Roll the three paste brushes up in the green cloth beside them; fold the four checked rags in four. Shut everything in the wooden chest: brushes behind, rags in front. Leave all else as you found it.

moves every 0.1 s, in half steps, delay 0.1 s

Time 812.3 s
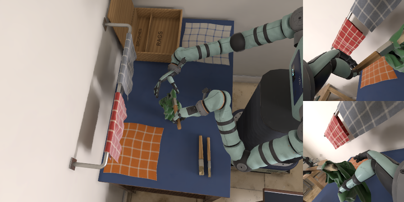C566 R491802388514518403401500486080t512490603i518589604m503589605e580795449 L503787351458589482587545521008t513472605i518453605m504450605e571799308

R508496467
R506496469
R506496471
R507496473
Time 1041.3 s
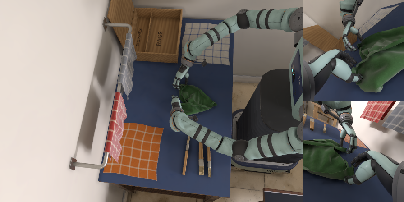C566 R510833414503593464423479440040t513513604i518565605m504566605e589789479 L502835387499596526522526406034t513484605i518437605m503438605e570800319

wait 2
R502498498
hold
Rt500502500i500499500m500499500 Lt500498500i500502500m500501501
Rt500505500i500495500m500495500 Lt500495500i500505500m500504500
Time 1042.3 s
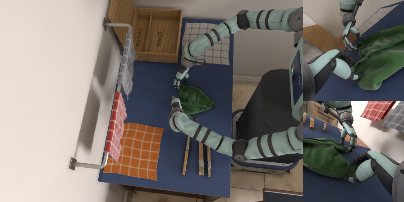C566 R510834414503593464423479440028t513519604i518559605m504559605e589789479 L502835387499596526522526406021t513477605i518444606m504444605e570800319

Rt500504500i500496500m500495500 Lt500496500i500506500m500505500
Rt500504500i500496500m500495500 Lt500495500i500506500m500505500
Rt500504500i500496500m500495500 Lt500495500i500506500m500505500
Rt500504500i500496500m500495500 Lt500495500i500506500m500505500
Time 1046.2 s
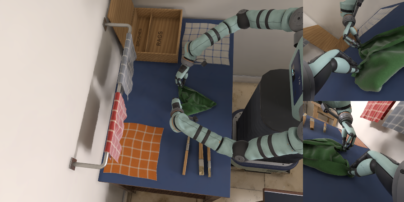C566 R510832415503593464423479440000t513534605i518541605m503539605e590788480 L502833385499596526522526406000t512464606i518458606m502460606e570799318

R501478506t501521492i497488494m501494497 L500474488t503479492
R501478506 L500474486500498498500e498496498
R501476508500502500500 L500474484501496496500
R501474510498504498500 L500474484503492496500
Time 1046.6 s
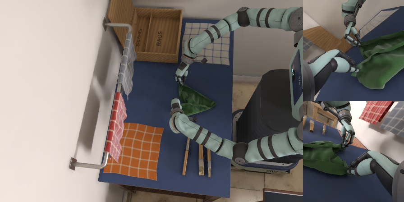C566 R510828416503593464423479440000t514535605i518543606m503538605e590785482 L502828383500596526523526406000t512463605i518457606m502460606e569799316

R501476510498506496500i498486494 L499474480503488494500
R500476512498510496500 L499474476505484489500
R500474514498512496500 L497474476504482487500
R500474514498510496500 L497474476504480487500
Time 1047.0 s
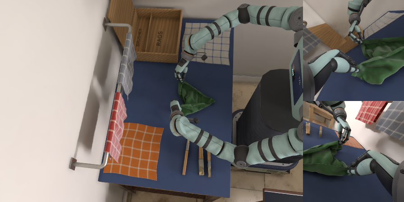C566 R509823419503592462419480446000t514535605i519542606m503538605e590783485 L501823378503595530534527410000t512463605i518457606m502461606e570799311

R498474514498510496500 L499474474506480487500
R500474514497510494500 L499476474506480487500
R500478514497510494500 L499478474504478487500
R500482512496510497500 L499482476504476487500
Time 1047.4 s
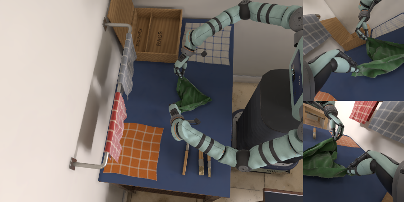C566 R509818423504591460414482453000t514535605i519542606m503538605e591780488 L501818373507594534551526418000t512463605i518457606m502461606e572799307

R499484510496510499500 L499484476504476487500
R499486510496508499500 L499486476504476487500
R499488508496508499500 L499488478504478487500
R499490506496506499500 L498492484503484492500
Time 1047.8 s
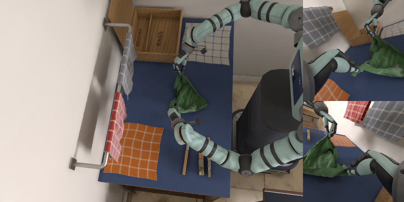C566 R508815425502590456410482459000t514535605i519542606m503538605e592779490 L500815368510592539567523430000t512463605i518457606m502461606e574800302

R501492504498504498500 L501494490501490494500
hold
L502496498
hold
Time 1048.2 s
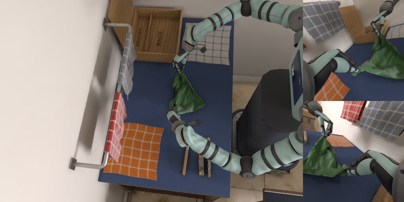C566 R507814426502589455409483462000t514535605i519542606m503538605e592778490 L500814366511591540573520434000t512463605i518457606m502461606e574800302

hold
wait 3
R502496504 L501496496
R503496508 L501496492
R503494510 L500494488
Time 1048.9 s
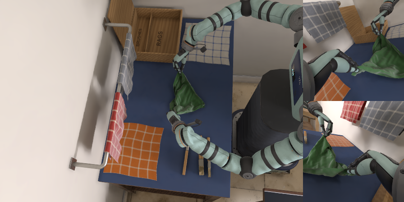C566 R508814426502589455409483462000t514535605i519542606m503538605e592778490 L500814365511591540572520434000t512463605i518457606m502461606e574800301

R504494512 L500494486
R504494512 L500494486
R504494512 L500494488
R504496512 L500496488
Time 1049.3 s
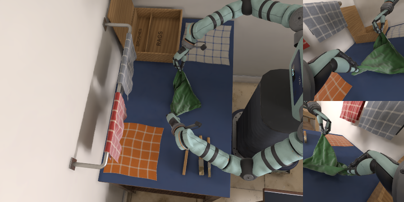C566 R508813429502589455409483462000t514535605i519542606m503538605e593778492 L499813362511591540572520434000t512463605i518457606m502461606e574799299

R503496510 L503496490
hold
L502496498
hold
hold
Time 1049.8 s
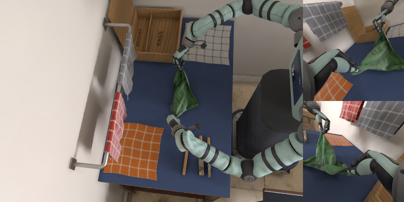C566 R508813431502589455409483462000t514535605i519542606m503538605e594777492 L499813361511591540572520434000t512463605i518457606m502461606e574799299

R502494504 L501494496
R505492505 L501492492
R505492507 L501492492
R503492506 L501492492
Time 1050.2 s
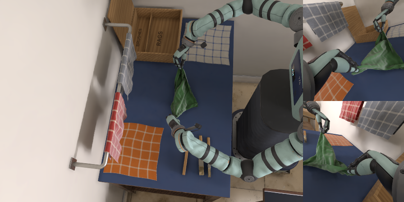C566 R508813432502589455409483462000t514535605i519542606m503538605e595777493 L499813360511591540572520434000t512463605i518457606m502461606e574799298

R502494504
hold
hold
hold
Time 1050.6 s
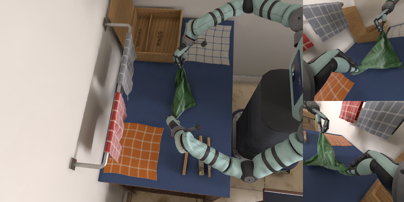C566 R508812432502589455409483462000t514535605i519542606m503538605e595777493 L499812359511591540572520434000t512463605i518457606m502461606e574799297

R502494502 L501494496
R503492506 L501492492
R503492508 L501492492
R503494506 L501494492
R502494504
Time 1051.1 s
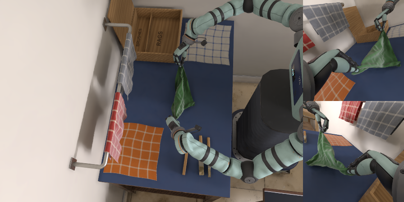C566 R508811434502589455409483462000t514535605i519542606m503538605e595776494 L499811358511591540572521434000t512463605i518457606m502461606e574798297

hold
hold
hold
R502496502 L503494496
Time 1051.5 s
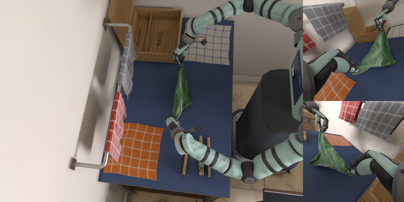C566 R508811434502589455409483462000t514535605i519542606m503538605e595776494 L499811358511591540572520434000t512463605i518457606m502461606e574798296

R503494506 L503492492
R505492507 L501492492
R505492507 L501492492
R502494504
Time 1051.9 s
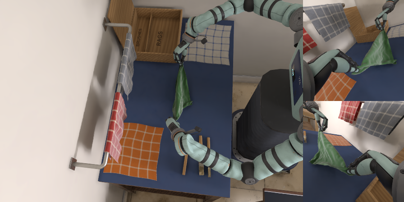C566 R509810436502589455409483462000t514535605i519542606m503538605e596775495 L499810356511591540572520434000t512463605i518457606m502461606e574797295

hold
hold
R502494502 L501494496
R503492506 L501492492
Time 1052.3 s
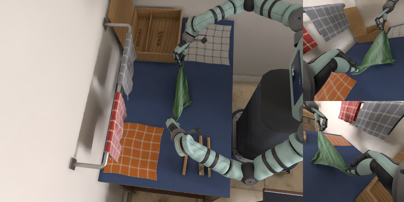C566 R509810436502589455409483462000t514535605i519542606m503538605e596775495 L499810356511591540572520434000t512463605i518457606m502461606e574797295

R503492508 L501492492
R503492508 L501494492
L501494494
hold
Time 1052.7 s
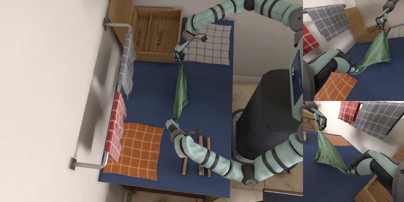C566 R509809438502589455409483462000t514535605i519542606m503538605e596775496 L498809354511591540572520434000t512463605i518457606m502461606e574797294

hold
hold
R504494503 L501494496
R505492505 L501492494
R503492508 L501492492
